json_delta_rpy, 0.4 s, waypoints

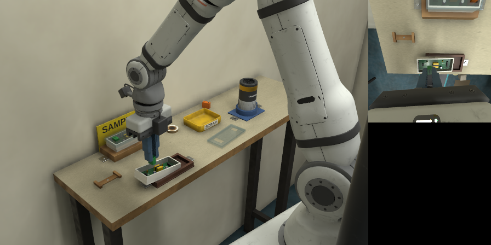R 472 135 81, -1 0 -100, 25 -97 0, 11. Base. Camera -256 561 654, 70 -51 -50, -59 -81 -1

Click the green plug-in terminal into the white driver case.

{"arm": {"position": {"x": 1.5, "y": -9.7, "z": -22.1}, "rotation": {"roll": -0.3, "pitch": -0.4, "yaw": -5.8}, "grip": 0.00}, "base": {"forward": 0.1, "left": 0.0, "turn_left": 0.0}}
